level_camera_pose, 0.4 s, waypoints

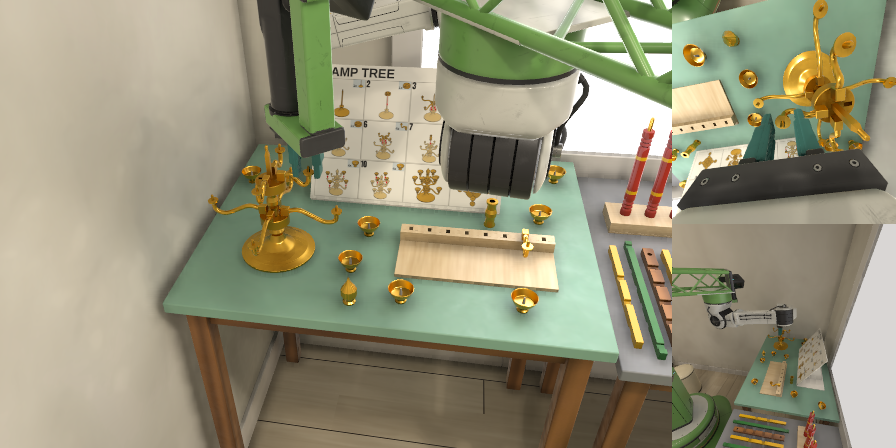R -75 567 955, 0 100 2, -98 0 19, 29. Base. Camera 765, -2 59 81, 100 4 0
R481642489500600502402500519029 B500500500

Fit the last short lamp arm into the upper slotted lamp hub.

R482636488500600502402500520029
